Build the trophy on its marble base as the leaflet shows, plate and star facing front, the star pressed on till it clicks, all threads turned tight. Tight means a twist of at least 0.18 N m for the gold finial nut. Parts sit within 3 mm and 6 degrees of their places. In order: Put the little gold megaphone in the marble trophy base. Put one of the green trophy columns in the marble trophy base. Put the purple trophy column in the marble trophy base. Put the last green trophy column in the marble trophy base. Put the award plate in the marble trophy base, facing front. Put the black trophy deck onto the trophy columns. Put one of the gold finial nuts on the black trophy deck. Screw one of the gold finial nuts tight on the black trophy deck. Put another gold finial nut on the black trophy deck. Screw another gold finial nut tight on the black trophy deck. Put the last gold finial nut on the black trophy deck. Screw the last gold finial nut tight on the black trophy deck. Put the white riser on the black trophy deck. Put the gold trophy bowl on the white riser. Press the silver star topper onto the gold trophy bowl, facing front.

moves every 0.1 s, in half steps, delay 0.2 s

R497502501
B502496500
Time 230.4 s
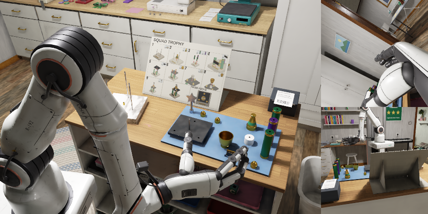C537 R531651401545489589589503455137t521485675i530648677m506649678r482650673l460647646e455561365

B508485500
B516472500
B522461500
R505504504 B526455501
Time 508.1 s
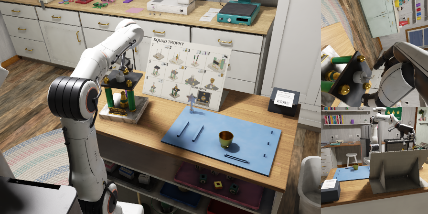C537 R450655537520582553406500535055t522514676i522619678m509562605r486557594l470556585e441602396

R602502473498522499500
R604516472498522499500
R602522473498524499500
R601526471498526499500
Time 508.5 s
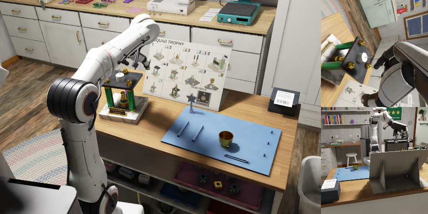C537 R472653531527583549413500548055t522514676i522619678m509562605r486557594l470556585e442602395

R599528465498526499500
R599528461499526497500
R594528457499526497500
R590528450498528499500
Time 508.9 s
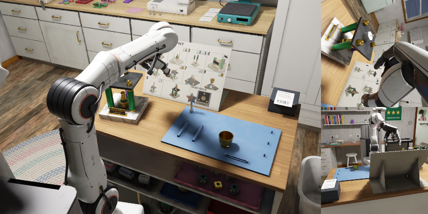C537 R495658524535583543423499564055t522514676i522619678m509562605r486557594l470556585e442602393

R590528446498530499500
R586526441498528499500
R583526438498528499500
R579528434498528499500
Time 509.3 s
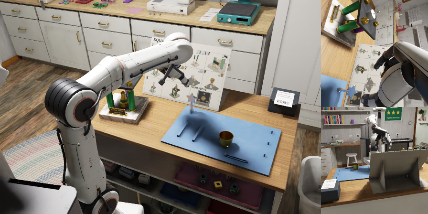C537 R515663512542584535438499578055t522514676i522619678m509562605r486557594l470556585e441602391

R577528428497528496500
R572526424497528496500
R569526422498526499500
R569532422498524499500
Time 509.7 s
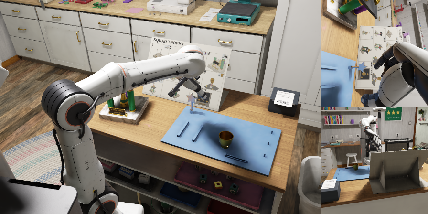C537 R532669496548584525455499589055t522514676i522619678m509562605r486557594l470556585e439602389

R568538424498524499500
R564548427496524498500
R559558433496522498500
R549574444498518499500
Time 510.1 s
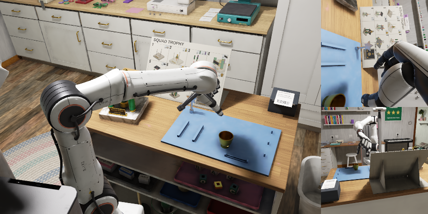C537 R547676479551584516471499596055t522514676i522619678m509562605r486557594l470556584e439602389

R535582459498516499500
R521574475496512498500
R508554488498506499500
R499530497
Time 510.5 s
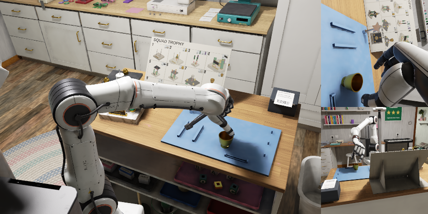C537 R556692469552585510483500598055t522514676i522619678m509562605r486557594l470556585e443602391

hold
R497504501
hold
R497506501t500507500i500497500
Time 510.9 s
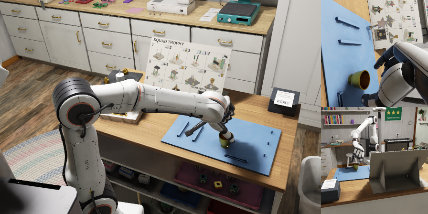C537 R556695468553585509483500599055t522514676i522619678m509562605r486557594l470556585e444602391

R496518498t500509500i500495500
R493534497
R495542497t500505500i500495500
R496538498t500503500i500495500
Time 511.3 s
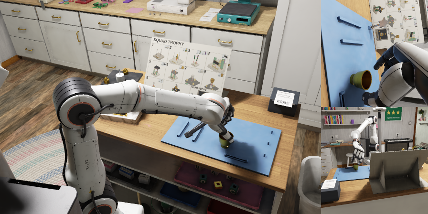C537 R555699468553585509483500599046t521522676i522615678m509562605r486557594l470556585e444602392

R498522499t500503500i500495500
Rt500503500i500495500
Rt500504500i500495500
Rt500504500i500495500
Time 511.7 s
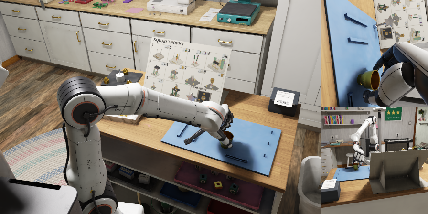C537 R555704467553585509483500599039t522525676i522609678m509562605r486557594l470556585e446602392

Rt500504500i500495500
Rt500504500i500495500
Rt500504500i500495500m500500501
Rt499500500i500499500
Rt500507499i500492498m500500498r500500498l500500499
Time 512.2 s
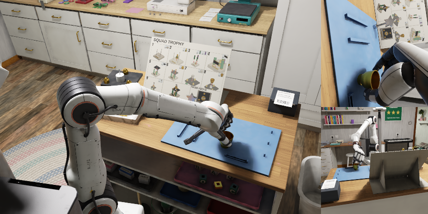C537 R555704467553585509483500599031t521530677i522603678m509562605r486557594l470556585e446602392

Rt501514498i501485497m500499495r500500496l500500496
R497500501t502519496i502481496r500500496l501500496
R497484501i502483496m500500495r500500496l501501496
R495464506t502520496i502482496m500500495r500500496l501501496
R481446522500494500500t501519496i502481496r500500496
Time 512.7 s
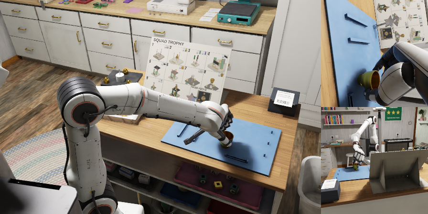C537 R555703467553585509483500599029t522531676i522601678m509561600r486557589l470556580e445602392

R466438539500486500500m500500496r500501496l500501497
R453438555500482500500m500500496r500501496l500501497
R446444567500478500500
R441454572500476500500m500501496r499501496l500501497
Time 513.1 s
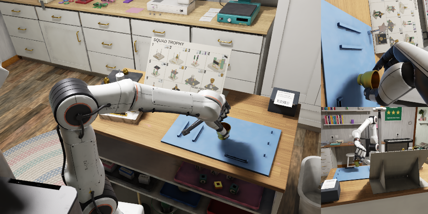C537 R548689475552584514475500597029t522531676i522601678m509561594r486558584l470558576e440602390

R438456572500474500500
R439458571499472502500
R437460572501470503500m500502498r500502498l500501499
R436462569502468501500
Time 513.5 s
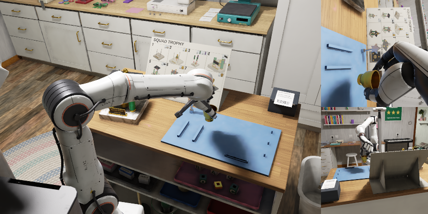C537 R535679491549584522457501590029t522531676i522601678m509562591r486558581l469559573e440602390

R433460570502468501500
R430460566501468503500
R428462561503466504500
R426460557504466502500
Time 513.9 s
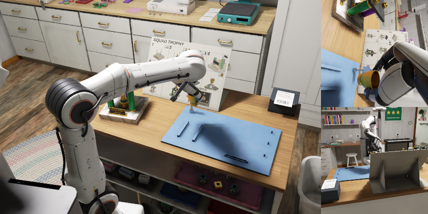C537 R520670507542584533437501578030t522531676i522601678m509564589r486560580l469560573e443602392

R425458555501466503500
R422458551501466503500
R419460548501466503500
R417460542502468501500
